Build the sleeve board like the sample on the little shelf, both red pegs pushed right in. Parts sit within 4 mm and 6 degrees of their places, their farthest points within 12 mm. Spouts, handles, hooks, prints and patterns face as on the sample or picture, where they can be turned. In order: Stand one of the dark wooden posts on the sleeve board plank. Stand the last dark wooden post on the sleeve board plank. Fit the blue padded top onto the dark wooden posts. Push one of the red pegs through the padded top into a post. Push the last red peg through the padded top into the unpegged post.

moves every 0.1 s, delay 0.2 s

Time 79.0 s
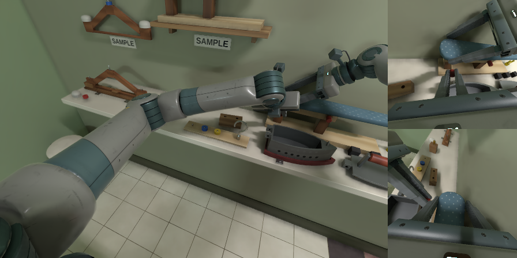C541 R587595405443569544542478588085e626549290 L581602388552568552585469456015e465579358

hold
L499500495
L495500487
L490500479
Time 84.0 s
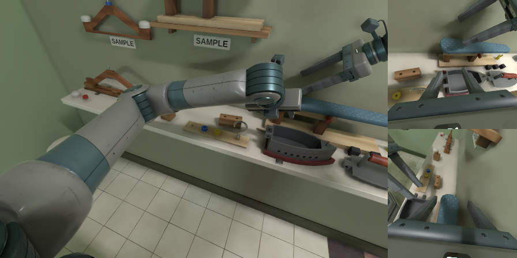C541 R592575396442569543541479589097e631537282 L570591371551568552585470456060e459574359

R499499499
hold
L496502505496499499460
L489507516490498499500
L484514525483495499500
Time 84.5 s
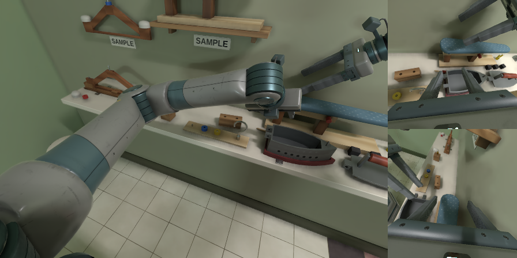C541 R593575396442569543541479589097e631537282 L570591371551568552585470456057e459574359

L483518530479493499500
L487520527478490499500
L490519522478487499500
L494517516480485499500
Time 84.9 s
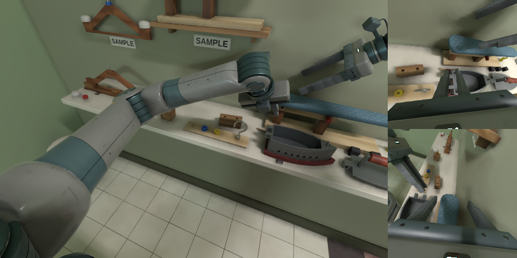C541 R593575396442569543541479589097e631537282 L566596379550576542586462467020e455576359

L496516512480483500500
L497514510482483500500
L498514509482482501500
L498514507483481501500e516500498
